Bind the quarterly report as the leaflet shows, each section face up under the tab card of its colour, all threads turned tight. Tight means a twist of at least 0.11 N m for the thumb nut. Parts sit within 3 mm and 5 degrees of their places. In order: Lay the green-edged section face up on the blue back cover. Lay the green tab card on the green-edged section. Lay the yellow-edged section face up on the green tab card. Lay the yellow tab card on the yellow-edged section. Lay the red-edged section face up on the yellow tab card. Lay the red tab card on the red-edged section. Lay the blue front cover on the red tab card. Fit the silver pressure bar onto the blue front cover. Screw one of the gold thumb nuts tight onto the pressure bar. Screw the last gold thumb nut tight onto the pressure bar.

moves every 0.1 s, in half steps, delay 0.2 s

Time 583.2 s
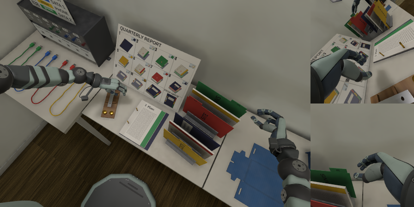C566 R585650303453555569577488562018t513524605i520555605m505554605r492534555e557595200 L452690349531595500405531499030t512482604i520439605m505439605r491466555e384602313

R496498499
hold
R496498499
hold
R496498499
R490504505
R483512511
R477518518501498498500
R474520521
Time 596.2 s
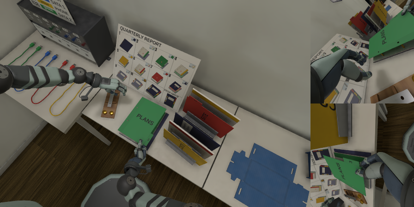C566 R479701290498504600528596497000t513535605i520545605m507543605r492536547e522639225 L452690349531595500405531499030t512482604i520439605m505439605r491466555e384602313

hold
hold
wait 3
R499500496498500499500
hold
R499498496498498499500
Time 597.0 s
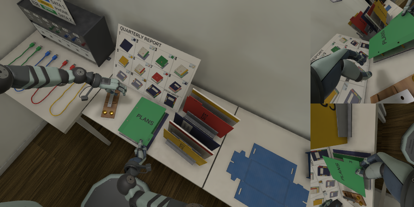C566 R479701290498505600528596495000t514535605i520545605m507542605r492536547e522639225 L452690349531595500405531499030t512482604i520439605m505439605r491466555e384602313

R501498496496498499500
R501498496
hold
hold
hold
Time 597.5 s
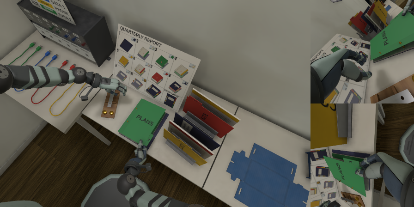C566 R479701290498508600529595493000t514535605i520545605m507542605r492536547e523639224 L452690349531595500405531499030t512482604i520439605m505439605r491466555e384602313

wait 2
R501498498492500497500
R501500498485498493500
R501502498480498489500
R498502499475500487500
R498504499473500487500
